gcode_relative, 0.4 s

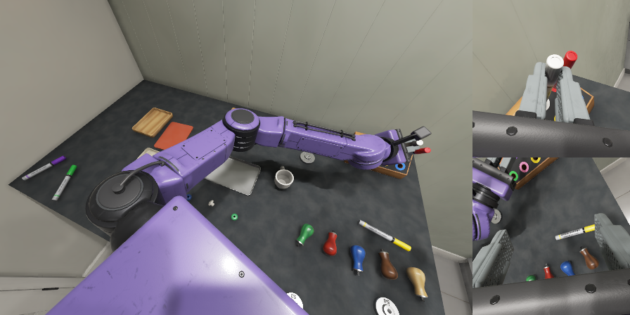R 475 -266 1120, 54 25 -80, 0 -95 -30, 94. L 709 -145 989, 83 -52 -22, -56 -71 -43, 16. Base. Head 40 55. Camera 105 46 1405, 44 37 -82, 64 -77 0

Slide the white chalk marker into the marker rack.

T2 G91 G1 X4.3 Y1.1 Z-8.4 A0.0 B0.0 C0.0 S0.0
